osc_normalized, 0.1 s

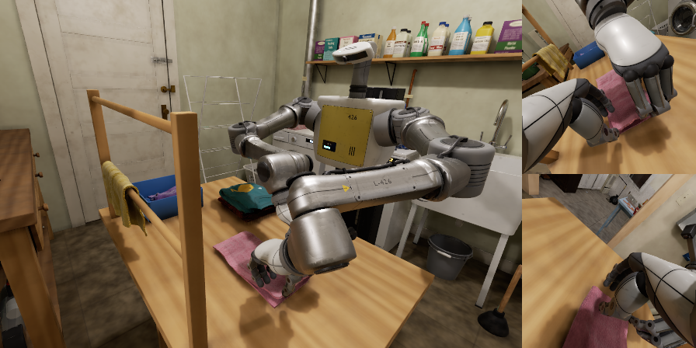R 620 230 851, 10 0 -99, 1 100 0, 32, tips 15 27 134, 25 75 135, 7 75 135, -11 75 131. L 707 240 850, -16 -6 -99, 0 100 -6, 32, tips 15 -27 134, 25 -75 135, 7 -75 135, -12 -75 131. Base. Camera 1026 522 1252, -63 -69 -34, -75 66 4

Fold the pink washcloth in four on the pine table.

[-0.003, 0.002, -0.021, 0.000, 0.000, 0.000, 0.38, 0.000, 0.000, 0.000, 0.000, 0.000, 0.000, 0.000, 0.000, 0.000, 0.000, 0.000, 0.000, -0.003, 0.002, -0.023, 0.000, 0.000, 0.000, 0.38, 0.000, 0.000, 0.000, 0.000, 0.000, 0.000, 0.000, 0.000, 0.000, 0.000, 0.000, 0.000, 0.000, 0.000, 0.000]
